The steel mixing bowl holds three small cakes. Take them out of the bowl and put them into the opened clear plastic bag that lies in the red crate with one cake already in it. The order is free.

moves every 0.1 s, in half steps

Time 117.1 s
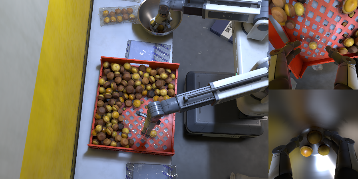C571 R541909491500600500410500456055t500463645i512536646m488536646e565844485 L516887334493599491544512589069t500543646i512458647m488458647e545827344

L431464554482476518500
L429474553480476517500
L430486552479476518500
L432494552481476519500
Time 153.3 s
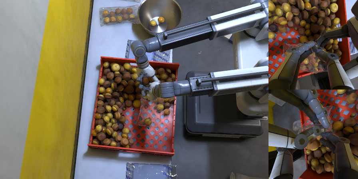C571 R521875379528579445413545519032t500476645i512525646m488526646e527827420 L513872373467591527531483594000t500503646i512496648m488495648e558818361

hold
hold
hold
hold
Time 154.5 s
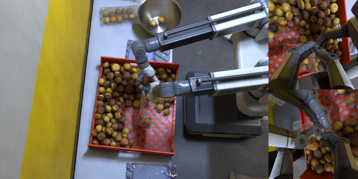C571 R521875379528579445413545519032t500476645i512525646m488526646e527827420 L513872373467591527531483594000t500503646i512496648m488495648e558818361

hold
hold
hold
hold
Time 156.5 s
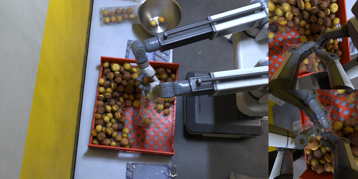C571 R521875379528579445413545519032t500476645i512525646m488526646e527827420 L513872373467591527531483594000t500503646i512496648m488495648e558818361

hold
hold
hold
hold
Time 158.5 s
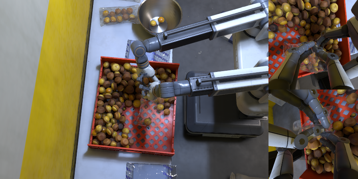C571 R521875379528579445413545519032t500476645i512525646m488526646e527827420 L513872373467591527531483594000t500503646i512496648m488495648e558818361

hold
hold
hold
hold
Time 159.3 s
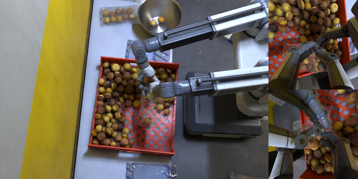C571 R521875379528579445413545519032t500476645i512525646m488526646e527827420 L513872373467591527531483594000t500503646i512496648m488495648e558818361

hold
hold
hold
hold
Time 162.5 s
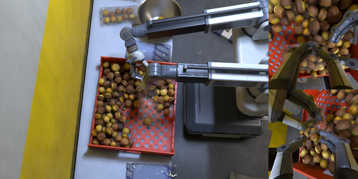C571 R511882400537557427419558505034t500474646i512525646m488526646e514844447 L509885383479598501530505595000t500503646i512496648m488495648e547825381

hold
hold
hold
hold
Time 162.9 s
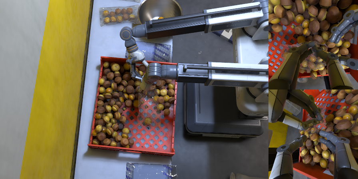C571 R511881400537557427419558505034t500474646i512525646m488526646e514844447 L509885383479598501530505595000t500503646i512496648m488495648e547825381

hold
L502498501
hold
hold
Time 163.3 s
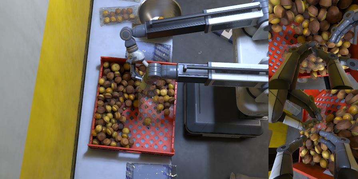C571 R511881400537557427419558505034t500474646i512525646m488526646e514844447 L509885383479598501530505595000t500503646i512496648m488495648e547825382

hold
hold
hold
hold
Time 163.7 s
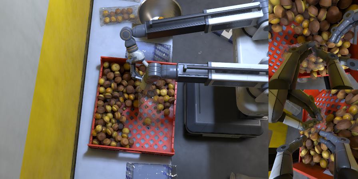C571 R511881400537557427419558505034t500474646i512525646m488526646e514844447 L509885383479598501530505595000t500503646i512496648m488495648e547825382

hold
hold
hold
hold
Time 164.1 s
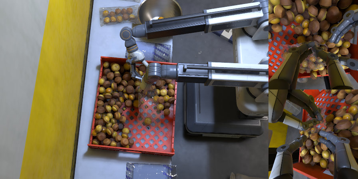C571 R511881400537557427419558505034t500474646i512525646m488526646e514844447 L509885383479598501530505595000t500503646i512496648m488495648e547825382

hold
hold
hold
hold
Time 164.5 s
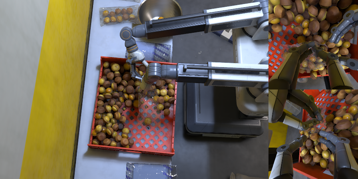C571 R511881400537557427419558505034t500474646i512525646m488526646e514844447 L509885383479598501530505595000t500503646i512496648m488495648e547825382

hold
hold
hold
hold
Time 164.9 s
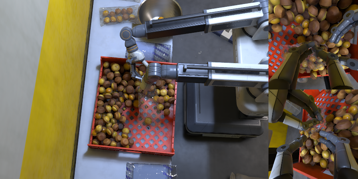C571 R511881400537557427419558505034t500474646i512525646m488526646e514844447 L509885383479598501530505595000t500503646i512496648m488495648e547825382

hold
hold
hold
hold
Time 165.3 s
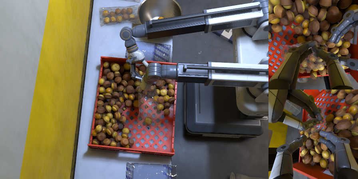C571 R511881400537557427419558505034t500474646i512525646m488526646e514844447 L509885383479598501530505595000t500503646i512496648m488495648e547825382

hold
hold
hold
hold
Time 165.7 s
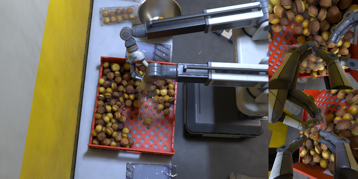C571 R511881400537557427419558505034t500474646i512525646m488526646e514844447 L509885383479598501530505595000t500503646i512496648m488495648e547825382

hold
hold
hold
hold
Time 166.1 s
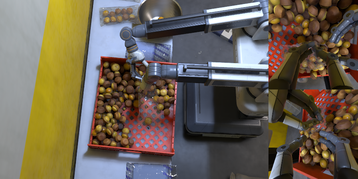C571 R511881400537557427419558505034t500474646i512525646m488526646e514844447 L509885383479598501530505595000t500503646i512496648m488495648e547825382

hold
hold
hold
hold
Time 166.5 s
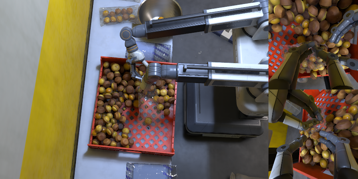C571 R511881400537557427419558505034t500474646i512525646m488526646e514844447 L509885383479598501530505595000t500503646i512496648m488495648e547825382

hold
hold
hold
hold
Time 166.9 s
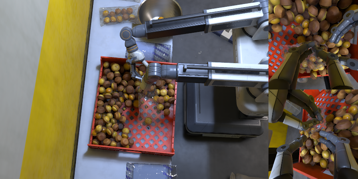C571 R511881400537557427419558505034t500474646i512525646m488526646e514844447 L509885383479598501530505595000t500503646i512496648m488495648e547825382

hold
hold
hold
hold
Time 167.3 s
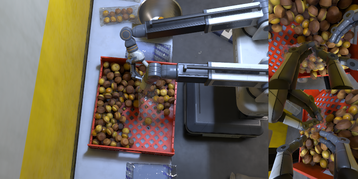C571 R511881400537557427419558505034t500474646i512525646m488526646e514844447 L509885383479598501530505595000t500503646i512496648m488495648e547825382

hold
hold
hold
hold
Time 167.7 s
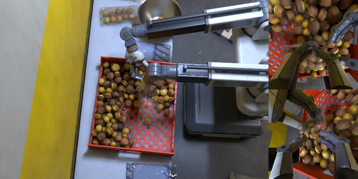C571 R511881400537557427419558505034t500474646i512525646m488526646e514844447 L509885383479598501530505595000t500503646i512496648m488495648e547825382

hold
hold
hold
hold
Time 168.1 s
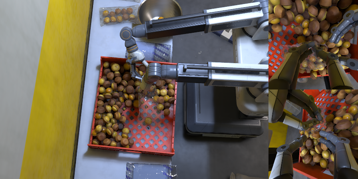C571 R511881400537557427419558505034t500474646i512525646m488526646e514844447 L509885383479598501530505595000t500503646i512496648m488495648e547825382

hold
hold
hold
hold
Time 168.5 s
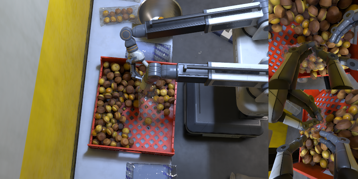C571 R511881400537557427419558505034t500474646i512525646m488526646e514844447 L509885383479598501530505595000t500503646i512496648m488495648e547825382

hold
hold
hold
hold
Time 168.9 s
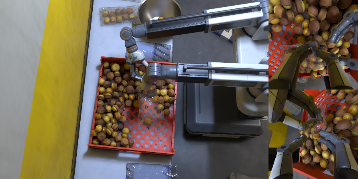C571 R511881400537557427419558505034t500474646i512525646m488526646e514844447 L509885383479598501530505595000t500503646i512496648m488495648e547825382

hold
hold
hold
hold
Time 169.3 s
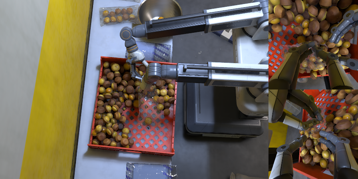C571 R511881400537557427419558505034t500474646i512525646m488526646e514844447 L509885383479598501530505595000t500503646i512496648m488495648e547825382

hold
hold
hold
hold
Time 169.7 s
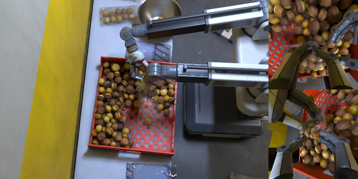C571 R511881400537557427419558505034t500474646i512525646m488526646e514844447 L509885383479598501530505595000t500503646i512496648m488495648e547825382

hold
hold
hold
hold
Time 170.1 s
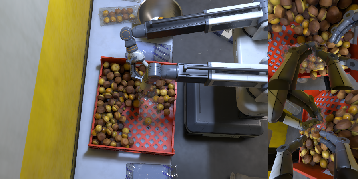C571 R511881400537557427419558505034t500474646i512525646m488526646e514844447 L509885383479598501530505595000t500503646i512496648m488495648e547825382

hold
hold
hold
R507502499499496506500t500496500i500505500m500504500 L505490496504500502500
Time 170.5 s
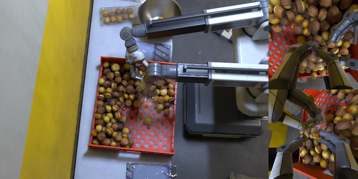C571 R511881400537557427419558505034t500474646i512525646m488526646e514844447 L509885383479598501530505595000t500503646i512496648m488495648e547825382

R513504500496490512500t500488500i500512500m500511500 L506482492507500504500
R516506499496486516500 L508478489509500505500
R515506501495486518500 L506478488511500506500
R516508499495486518500 L507480486511500506500
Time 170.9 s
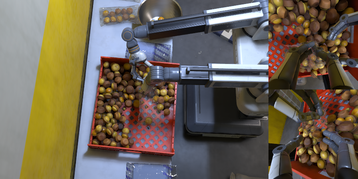C571 R514883400537559428413549496055t500463646i512536646m488535646e516845446 L510882381476597507530500596000t500503646i512496648m488495648e549823377

R515508501495488518500 L506480488509500505500
R515506501496488516500 L507480490510500503500
R512504502495490513500 L506484492508500502500
R509502500498494508500 L505488494505500503500
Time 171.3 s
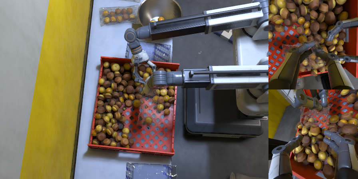C571 R516885400536561429409539487057t500462646i512536646m488536646e520845446 L511879379474596514530494595000t500503646i512496648m488495648e552821372

R504498500500496504500 L505492496
R503496499 L503494499502500501500
hold
hold
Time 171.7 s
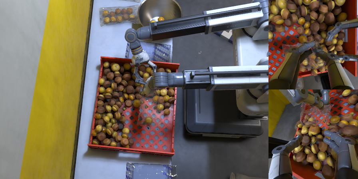C571 R517886400536562430408537486057t500462646i512536646m488536646e520845445 L511878379473595515530493595000t500503646i512496648m488495648e552821371

hold
hold
hold
hold
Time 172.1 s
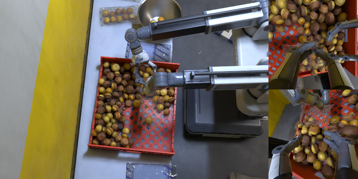C571 R517886400536562430408537486057t500462646i512536646m488536646e520845445 L511878379473595515530493595000t500503646i512496648m488495648e552821371

R504506493503506495500
R506514485506510489500
R508518480506510489500
R511518479504506493500
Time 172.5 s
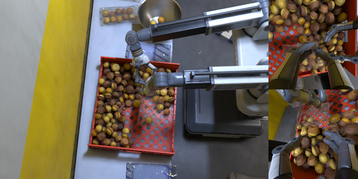C571 R517888397536562430410543492057t500462646i512536646m488536646e521848443 L511878379473595515530493595000t500503646i512496648m488495648e552821371

R514518478
R513518480
R511514483
R510510485
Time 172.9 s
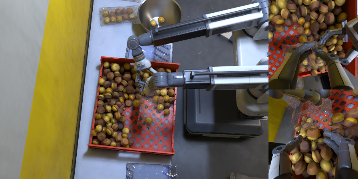C571 R520893393536562430411544493057t500462646i512536646m488536646e522851440 L511878379473595515530493595000t500503646i512496648m488495648e552821371

R508506489
R505502494
hold
hold
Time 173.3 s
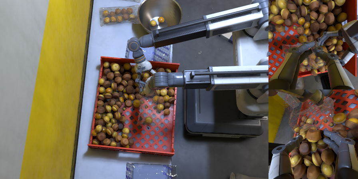C571 R521894391536562430410544493057t500462646i512536646m488536646e523852438 L511878379473595515530493595000t500503646i512496648m488495648e552821371

hold
hold
hold
hold
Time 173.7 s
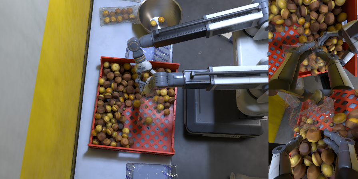C571 R521894391536562430410544493057t500462646i512536646m488536646e523852438 L511878379473595515530493595000t500503646i512496648m488495648e552821371

hold
hold
hold
hold
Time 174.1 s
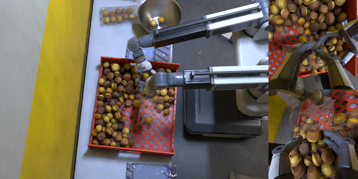C571 R521894391536562430410544493057t500462646i512536646m488536646e523852438 L511878379473595515530493595000t500503646i512496648m488495648e552821371

hold
hold
hold
hold
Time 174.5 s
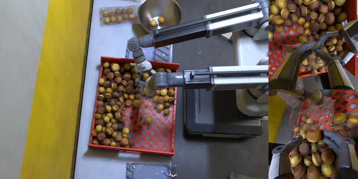C571 R521894391536562430410544493057t500462646i512536646m488536646e523852438 L511878379473595515530493595000t500503646i512496648m488495648e552821371

hold
Rt500506500i500494500m500494500
Rt500512500i500488500m500488500
Rt500509500i500492500m500492500
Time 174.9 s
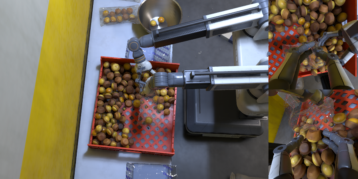C571 R521894391536562430410544493051t500465646i512534646m488533646e523852438 L511878379473595515530493595000t500503646i512496648m488495648e552821371

Rt500503499i500498500m500498500
Rt500504500i500496500m500496500
Rt500503500i500498500m500498500
Rt500500501i500499500m500499500
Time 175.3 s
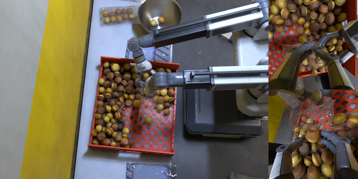C571 R521894391536562430410544493035t500474645i512526646m488526646e523852438 L511878379473595515530493595000t500503646i512496648m488495648e552821371

Rt500501500i500499500m500499500
Rt500503499i500498500m500498500
hold
Ri500498500m500498500
